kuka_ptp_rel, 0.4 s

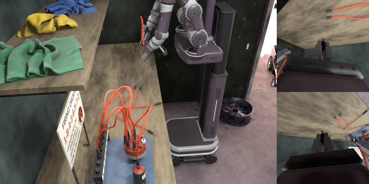R joints 1 -17 53 121 104 22 -137, 377 -115 1087, 46 36 -81, -61 79 0, 14. L joints 2 15 7 148 -51 -28 13, 378 115 1087, 46 -35 -82, 62 79 1, 13. Torso joints 819. Base. Camera 429 1538 1831, 0 -81 -58, -100 4 -6

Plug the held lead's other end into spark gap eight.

R: PTP_REL {A1 0.17, A2 0.00, A3 0.10, A4 -0.03, A5 -0.04, A6 0.11, A7 -0.10}
R: GRIP(0.3)
L: PTP_REL {A1 -0.20, A2 -0.05, A3 0.02, A4 0.00, A5 0.23, A6 0.07, A7 -0.04}
L: GRIP(0.0)
SET_base({forward -2.1, left 46.7, turn_left -0.10})
